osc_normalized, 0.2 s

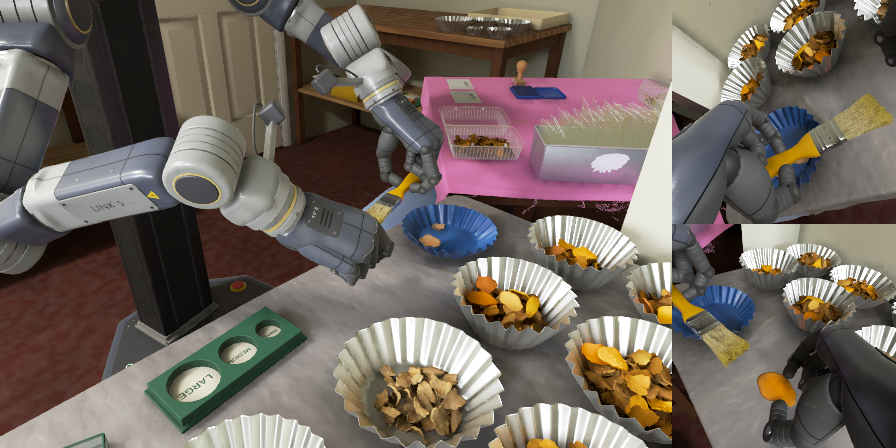R 521 -131 59, -15 47 -87, 94 33 2, 15, tips 17 22 106, 18 62 108, 7 44 67, -10 41 60, -22 40 55. L 514 31 84, 0 0 -100, -100 4 0, 4, tips 18 -33 106, 19 -59 108, 6 -45 62, -10 -43 56, -22 -42 51. Base. Camera 787 -550 405, -49 71 -51, 83 56 -2

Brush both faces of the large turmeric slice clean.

[0.032, 0.018, 0.084, 0.213, 0.081, -0.043, 0.72, 0.000, 0.000, 0.000, 0.000, 0.000, 0.000, 0.000, 0.000, 0.000, 0.000, 0.000, 0.000, 0.000, 0.000, 0.000, 0.000, 0.000, 0.000, 0.000, 0.000, 0.000, 1.00, 0.000, 0.000, 0.000, 0.000, 0.000, 0.000, 0.000, 0.000, 0.000, 0.000, 0.000, 0.000, 0.000, 0.000, 0.000, 0.000, 0.000, 0.000]
